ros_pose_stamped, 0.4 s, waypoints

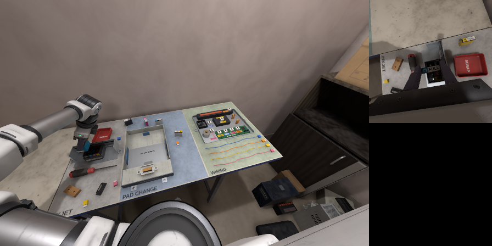R 719 355 136, 0 54 -84, 100 0 0, 47. Base. Camera 249 -21 604, 69 -18 -70, -26 -97 0
pose: {position: {x: 0.7192, y: 0.3552, z: 0.1357}, orientation: {x: -0.678, y: -0.678, z: -0.198, w: 0.201}}
gripper: {position: 0.0469}
base: {forward: 0.0000, left: 0.0000, turn_left: 0.000}

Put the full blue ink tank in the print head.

pose: {position: {x: 0.7199, y: 0.3540, z: 0.1256}, orientation: {x: -0.678, y: -0.678, z: -0.198, w: 0.201}}
gripper: {position: 0.0371}
